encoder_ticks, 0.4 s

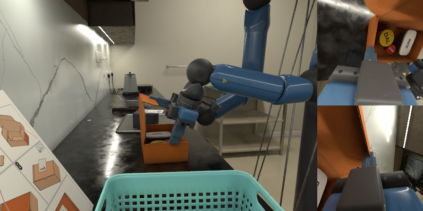R joints -18 -5 80 -142 -44 51, 573 -154 1044, 93 -15 34, -33 6 94, 2. L joints -18 14 90 11 -85 10, 548 16 939, 23 -28 -93, -20 -95 24, 0. Torso joints 788. Base. Camera 776 614 1167, -28 -94 -18, -96 29 -1
1842,1990,2957,433,1549,2624,2,1840,2204,3070,2175,1076,2157,0,788,0,0,2048

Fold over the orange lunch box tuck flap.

1839,1994,2952,441,1541,2615,46,1838,2204,3063,2174,1078,2157,0,787,0,0,2048
